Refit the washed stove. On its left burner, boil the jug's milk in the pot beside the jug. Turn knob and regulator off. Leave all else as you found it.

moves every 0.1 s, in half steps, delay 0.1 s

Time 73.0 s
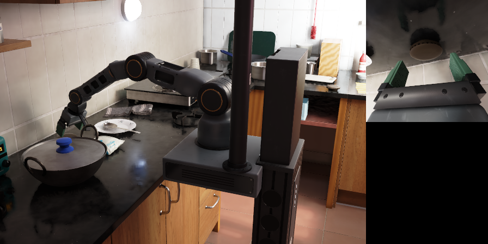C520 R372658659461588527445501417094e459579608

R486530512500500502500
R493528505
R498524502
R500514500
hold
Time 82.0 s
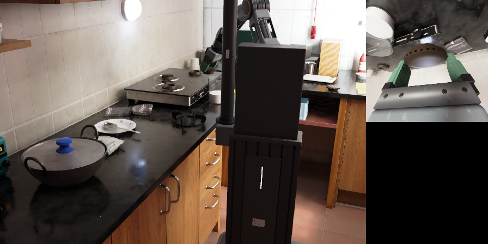C520 R533613772460588526446500416082e576531687

B557499483
B560499483
B558499482
B552499483
B542499487
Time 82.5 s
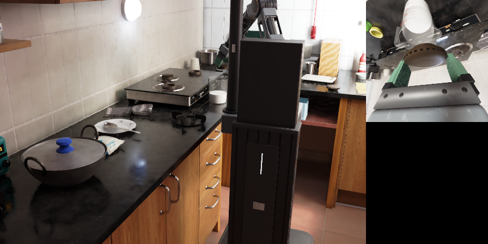C520 R553614802462588528440500420082e591531717

B530500492
B517500499
hold
hold
hold
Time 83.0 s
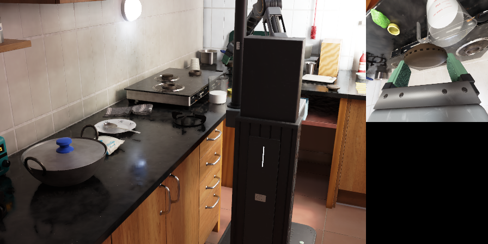C520 R565614819463588530437500422082e598531730

hold
hold
hold
hold
hold
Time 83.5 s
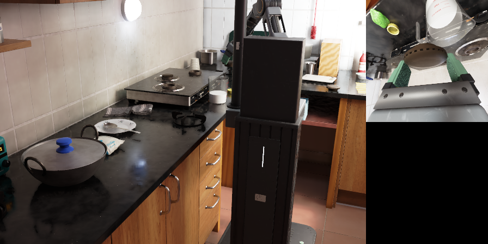C520 R565614819463588530437500422082e598531730

hold
hold
R469504492
R435510486
R406514480
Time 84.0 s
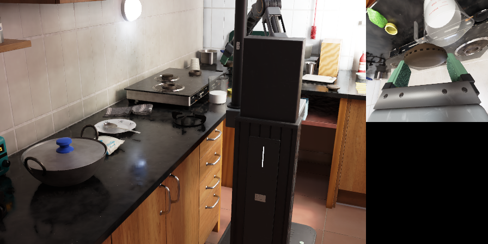C520 R561614818463588530437500422082e598531730

R392514478
R384518475
R382520475500498500500
R383522481
R385524485
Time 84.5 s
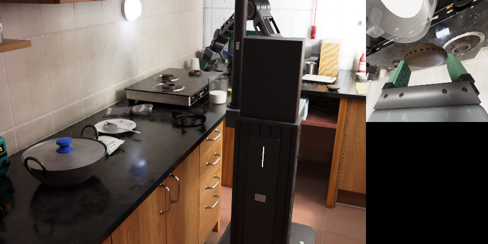C520 R530620812464588530438501422082e585535731

R383524485
R383522483
R383522483
R385524483500500502500
R387530482
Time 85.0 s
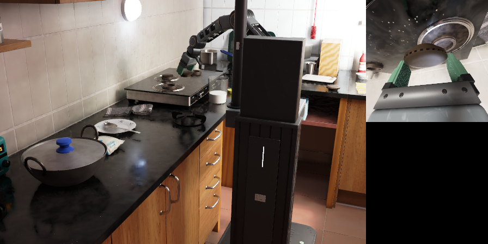C520 R498627808463588530438500422082e568547733

R397534483
R425534488
R454532494
R482518498
hold
